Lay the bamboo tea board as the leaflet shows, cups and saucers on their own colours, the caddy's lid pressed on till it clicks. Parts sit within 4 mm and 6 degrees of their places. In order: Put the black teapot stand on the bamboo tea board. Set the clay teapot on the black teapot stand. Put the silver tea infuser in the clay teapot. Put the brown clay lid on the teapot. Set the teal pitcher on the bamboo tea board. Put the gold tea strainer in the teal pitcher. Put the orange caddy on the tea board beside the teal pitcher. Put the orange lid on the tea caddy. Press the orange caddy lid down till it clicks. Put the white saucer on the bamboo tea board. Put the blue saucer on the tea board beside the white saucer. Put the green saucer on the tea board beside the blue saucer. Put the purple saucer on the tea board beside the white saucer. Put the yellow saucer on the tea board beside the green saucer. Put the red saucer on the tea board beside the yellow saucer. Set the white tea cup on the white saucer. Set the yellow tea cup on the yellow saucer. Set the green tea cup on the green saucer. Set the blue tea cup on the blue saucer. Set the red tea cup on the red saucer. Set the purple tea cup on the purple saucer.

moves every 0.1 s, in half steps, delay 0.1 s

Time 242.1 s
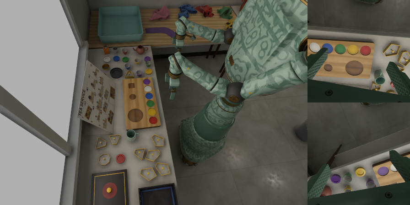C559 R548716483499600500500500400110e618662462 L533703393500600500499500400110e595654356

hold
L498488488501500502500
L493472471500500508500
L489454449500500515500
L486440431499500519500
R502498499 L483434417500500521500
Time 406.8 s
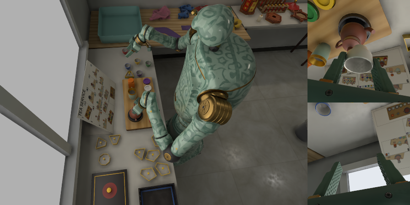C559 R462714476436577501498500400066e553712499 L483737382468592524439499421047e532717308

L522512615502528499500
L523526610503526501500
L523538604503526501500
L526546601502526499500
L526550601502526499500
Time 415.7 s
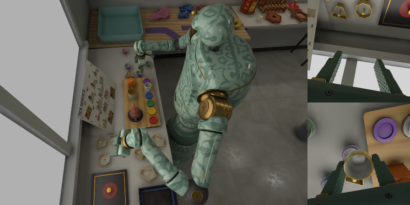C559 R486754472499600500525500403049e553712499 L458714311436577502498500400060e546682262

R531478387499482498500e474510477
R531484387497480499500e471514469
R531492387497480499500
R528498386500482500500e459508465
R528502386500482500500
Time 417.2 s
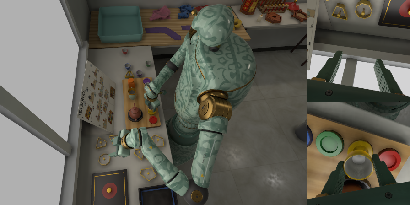C559 R507763395500600500564500423049e540724458 L458714311436577502498500400060e546682262

hold
hold
R501510504
R502520506
R504520505
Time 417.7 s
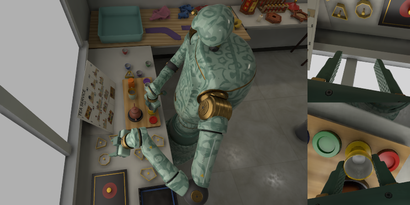C559 R507765395500600500564500424049e541724458 L458714311436577502498500400060e546682262

R503516503
R501512502
R500508500
hold
hold
R500500500
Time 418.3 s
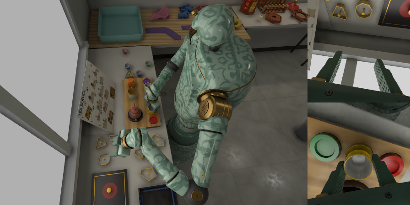C559 R507767396500600500564500424049e541724459 L458714311436577502498500400060e546682262

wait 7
R500500500500500500512
hold
hold
hold
hold
R502484499
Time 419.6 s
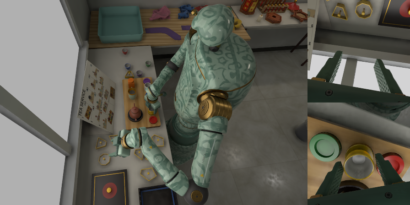C559 R507767396500600500564500424061e541724459 L458714311436577502498500400060e546682262

R503462501
R499450517
R496454539500498500504e487492532
R494466567502496499500e486486561
R492482593502496499500
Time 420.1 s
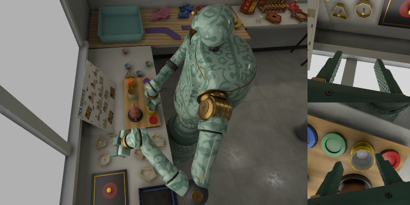C559 R507758401500600499565500424064e539722465 L458714311436577502498500400060e546682262

R493492607500496500500
R494496611500496500500
R491496610502496499500e532476586
R491498610502494499500e538474580
R491498610e542470577
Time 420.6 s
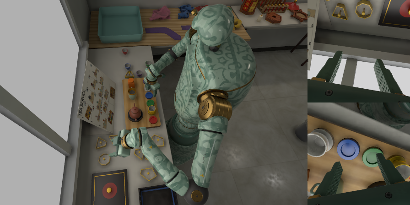C559 R505756426500600500568500426065e544718485 L458714311436577502498500400060e546682262

R491500610500496500500e541464575
R491500610500494500500e542460571
R491502610e544458564
R491508610502496499500e543458555
R491512610502494499500e541458550
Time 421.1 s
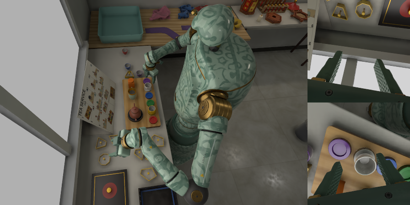C559 R503756455500600499571499429065e556708504 L458714311436577502498500400060e546682262

R491516610e539460544
R491518608501496502500e535462537
R493520607501494502500e531466530
R493520607e524470524
R492522606502496499500e518476517
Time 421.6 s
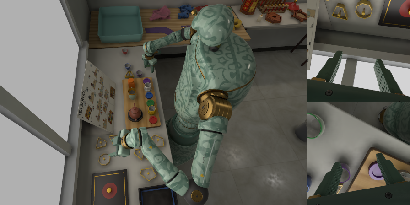C559 R500761487500600499574499433065e567696516 L458714311436577502498500400060e546682262

R493522603502494499500e513482513
R495522588
R496518564
R497512537501498502500
hold
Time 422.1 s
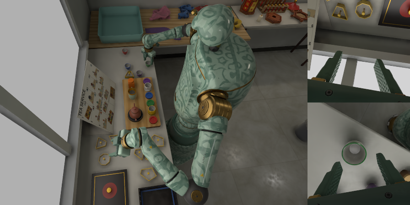C559 R498766509500600499576499435065e568694518 L458714311436577502498500400060e546682262

hold
R502500499
hold
R500504500
R502522499
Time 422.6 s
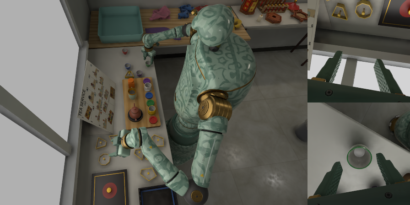C559 R498767510500600500577500436065e568694518 L458714311436577502498500400060e546682262

R504538499502500499500
R503536497
R500524500
R500514500500500500500
R500508500
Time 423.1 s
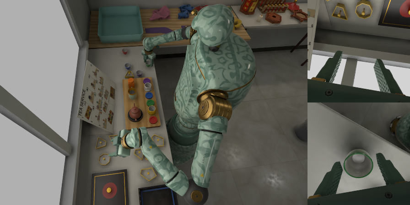C559 R499774510500600500577500436065e568698515 L458714311436577502498500400060e546682262

hold
hold
R500498500500500500476
hold
hold
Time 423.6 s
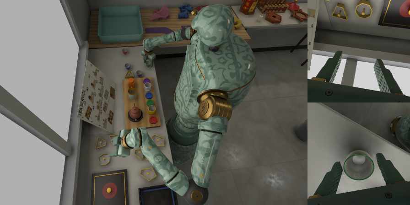C559 R498775510500600500577500436062e567699515 L458714311436577502498500400060e546682262

R502500499
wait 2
R500496500500500500490
R501478491
R501458477
R503450444e502488508
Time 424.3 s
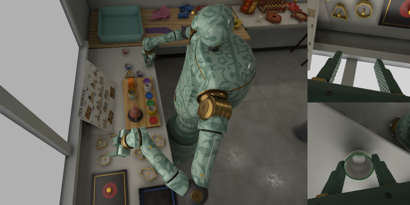C559 R499772508500600500577500436048e568698515 L458714311436577502498500400060e546682262

R505452417e498500501
R507456399e490508495
R506460395497498499500
R505462393
R507464393
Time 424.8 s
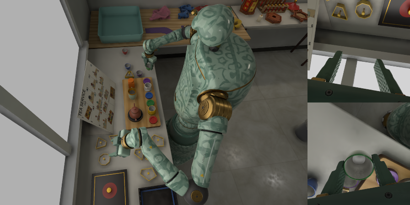C559 R500759482500600500577500436048e565698515 L458714311436577502498500400060e546682262

R507464393500498500500e461530471
R507466391e454536462
R506474389e448538456
R506484389e445538448
R506494389e447540439
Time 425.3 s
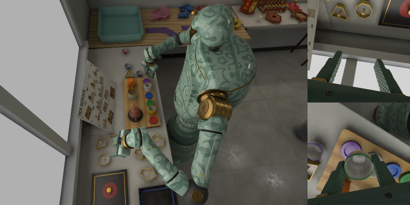C559 R502752457500600501578501437048e555705508 L458714311436577502498500400060e546682262

R508500388e450540430
R508510388497498499500e456540424
R509518390e463538419
R508526394e475536416
R507530403e486532416
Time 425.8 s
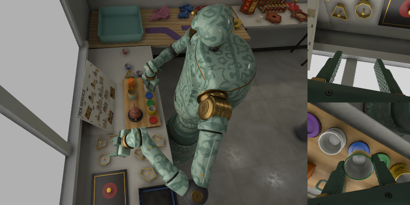C559 R504756425501600500578500438048e541717484 L458714311436577502498500400060e546682262

R506528422e495524432
R506522446500498500500e499516452
R502512474
R502504493
hold
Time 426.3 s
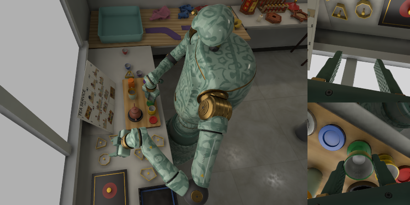C559 R505760412501600501579500439048e540721473 L458714311436577502498500400060e546682262

hold
R498520501
R498538501499500503500
R501534502
R503520501
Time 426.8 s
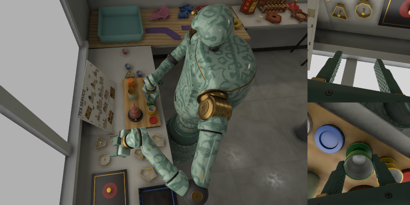C559 R504766412500600500579500439048e543722473 L458714311436577502498500400060e546682262

R500510500
R500506500
hold
hold
R500500500
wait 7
R500500500500500500512
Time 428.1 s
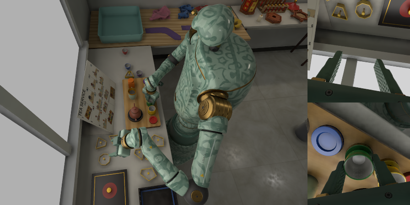C559 R505767412499600500579500439048e543722473 L458714311436577502498500400060e546682262

hold
hold
R500484500
R501462502
R492450515
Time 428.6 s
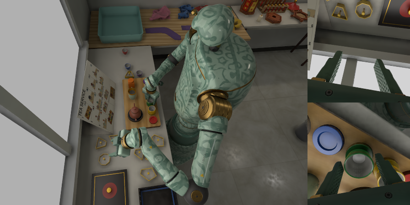C559 R504765412500600500579500439060e543722473 L458714311436577502498500400060e546682262

R482450535500500500504
R467460561
R455472582
R450480592499498498500e497472556
R449482594e502474552
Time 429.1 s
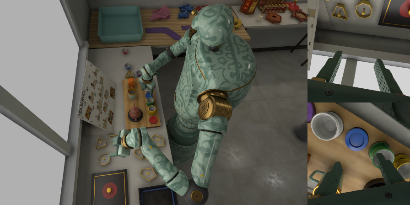C559 R497755427499600500579500439064e538717482 L458714311436577502498500400060e546682262

R449484596502498499500e503474547
R447484597e501474544
R447486595501498502500
R449490594
R449502594
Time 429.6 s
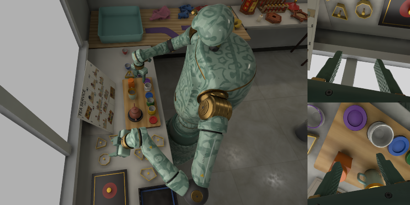C559 R483751452500600499580500440064e539710495 L458714311436577502498500400060e546682262

R449514594
R450526594502498499500e499498504
R450530594e495500497
R451534589501498502500
R451534589501498502500
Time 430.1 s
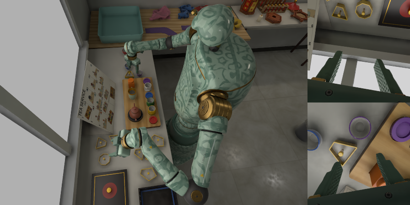C559 R469756477501600500581499441064e538707498 L458714311436577502498500400060e546682262

R451536589
R452538587
R462534571
R472528551503498501500
R484518528
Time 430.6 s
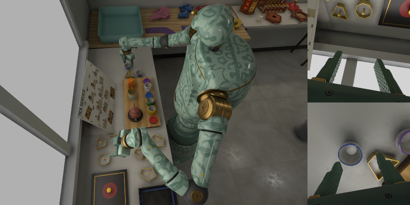C559 R457765498501600499581499442064e530703496 L458714311436577502498500400060e546682262

R493508511
hold
hold
hold
hold
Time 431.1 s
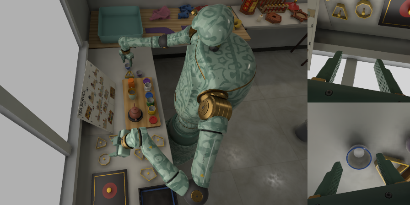C559 R456767501500600500582500443064e527702495 L458714311436577502498500400060e546682262

R500518500
R500536500
R501538497
R502526499
R500514500
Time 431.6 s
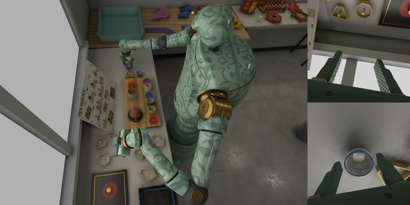C559 R456773500500600500582500443064e526703493 L458714311436577502498500400060e546682262

R500506500
R500502500
hold
hold
R502500499500500500476
hold
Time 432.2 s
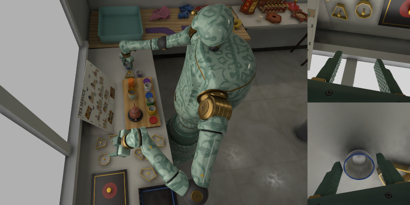C559 R456775500500600500582500443064e526703492 L458714311436577502498500400060e546682262

hold
hold
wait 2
R504474492500500500490
R513448481
R528436457
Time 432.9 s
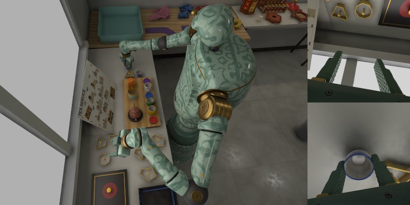C559 R456771499500600500582500443047e529704494 L458714311436577502498500400060e546682262

R546438433
R555448417498498501500
R559458409
R560468407
R562472404499498496500
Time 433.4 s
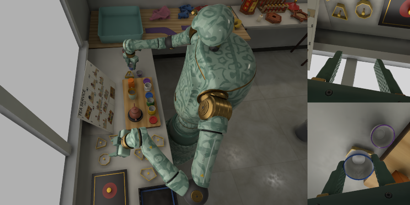C559 R467759483498600500582501443047e539706499 L458714311436577502498500400060e546682262

R562476404e517512494
R563478402e511514490
R563484402e508516485
R563492402499498498500
R562498400
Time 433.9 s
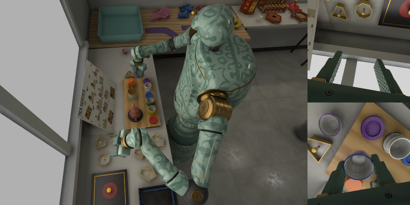C559 R485753455499600500583500444047e543711496 L458714311436577502498500400060e546682262

R563504402500498500500
R558514408e507530458
R552526420e514534451
R538534442
R524536465
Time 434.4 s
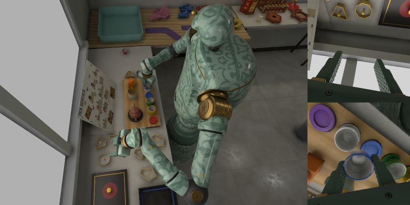C559 R499756433499600500584501445047e544716488 L458714311436577502498500400060e546682262

R512524486
hold
hold
R500500500
R500504500
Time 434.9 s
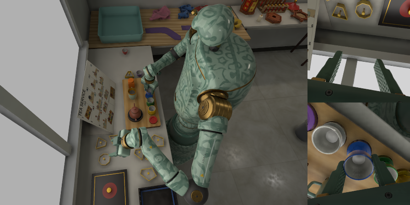C559 R502761429499600500584501445047e547719484 L458714311436577502498500400060e546682262

R500518500
R500532500
R502530499
R502518499
R500510500
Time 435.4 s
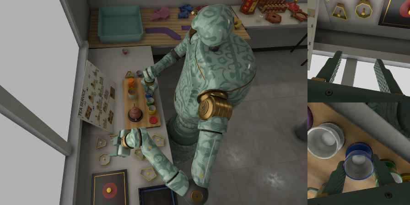C559 R502766429500600500584500445047e548720484 L458714311436577502498500400060e546682262

R500508500
hold
hold
R500500500
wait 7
R500500500500500500513
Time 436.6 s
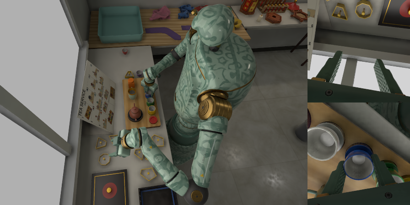C559 R502768429500600500584500445047e549720483 L458714311436577502498500400060e546682262

hold
hold
R500484500
R500462500
R492450515498504501500
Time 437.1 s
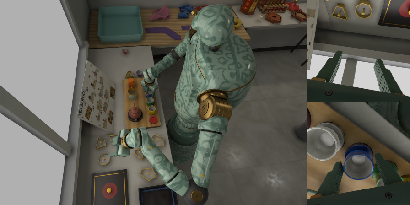C559 R502765429500600500584500445060e548719484 L458714311436577502498500400060e546682262

R483452537494512502504
R470464562493522504500
R459478582490530507500
R452488593490534509500e531476551
R450490598491536511500e533478544
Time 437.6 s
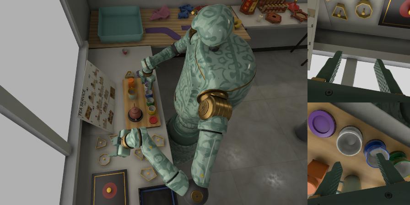C559 R494756443495600494573500431064e550713496 L458714311436577502498500400060e546682262

R450492598491536511500e530478541
R450492598492536513500e526478536
R448494601494536513500e524482528
R450496600494536513500
R450498600496534514500
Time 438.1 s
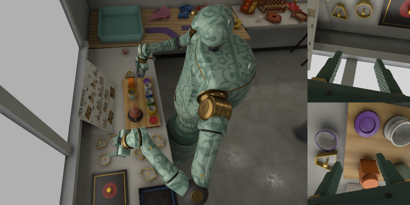C559 R482754466483598490549499413064e556709504 L458714311436577502498500400060e546682262

R450500598496534514500
R450500600496536514500
R450502600499536515500e497500499
R450504598500536515500e492504494
R453506595500534515500e485504492
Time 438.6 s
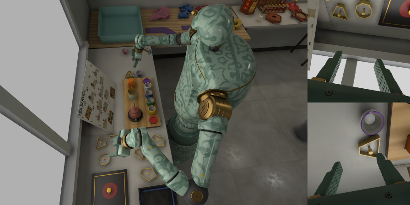C559 R467754496467594495516500401064e557706507 L458714311436577502498500400060e546682262

R459508582500530513500
R470508562501522510500
R482506535502514506500
R492502513
hold
